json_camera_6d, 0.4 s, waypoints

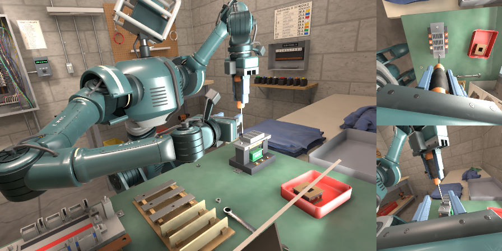R 114 -22 581, 55 -28 79, 83 10 -55, 44. L 162 -85 650, 10 94 33, 32 29 -90, 33. Base. Camera 401, -10 -94 -33
{"right": {"position": [0.114, -0.022, 0.581], "rotation": [-0.069, -0.955, -0.287, 0.831, 0.105, -0.547], "gripper": 0.044}, "left": {"position": [0.162, -0.085, 0.650], "rotation": [0.941, -0.194, 0.277, 0.324, 0.285, -0.902], "gripper": 0.033}, "base": [0.000, 0.000, 0.000]}

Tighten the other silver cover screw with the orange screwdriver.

{"right": {"position": [0.114, -0.022, 0.581], "rotation": [-0.068, -0.956, -0.287, 0.830, 0.105, -0.547], "gripper": 0.044}, "left": {"position": [0.163, -0.085, 0.650], "rotation": [0.906, -0.220, 0.362, 0.413, 0.265, -0.872], "gripper": 0.000}, "base": [0.000, 0.000, 0.000]}
